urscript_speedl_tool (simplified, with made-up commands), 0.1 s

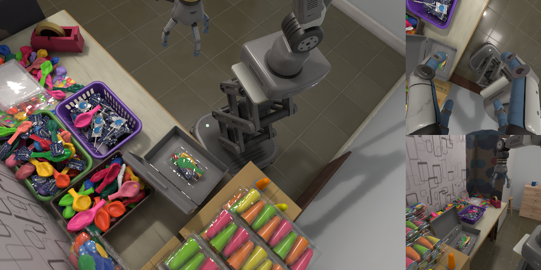R 19 602 569, -1 100 -1, 88 1 48, 113, tips 0 -63 124, 63 0 124, 0 63 124, -63 0 124. Camera 1029, 10 91 40, 99 -11 0

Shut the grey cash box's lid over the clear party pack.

speedl(in_tool([-0.114, -0.090, 0.057, 0.25, 0.00, -0.47]), a=5)
rq_move(55)
set_thumb([0.000, 0.021, 0.000])
set_index([-0.061, 0.000, 0.001])
set_middle([0.000, -0.061, 0.001])
set_ring([0.061, 0.000, 0.001])
